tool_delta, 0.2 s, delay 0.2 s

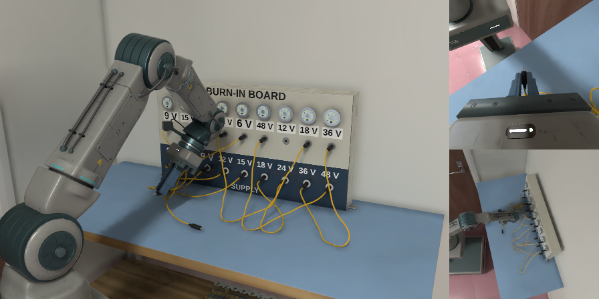R -170 443 1111, -55 77 -33, -51 0 86, 11. Base. Camera 545, -1 29 96, 100 2 0

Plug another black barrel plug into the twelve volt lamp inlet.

R523468442466500541489 B500500500
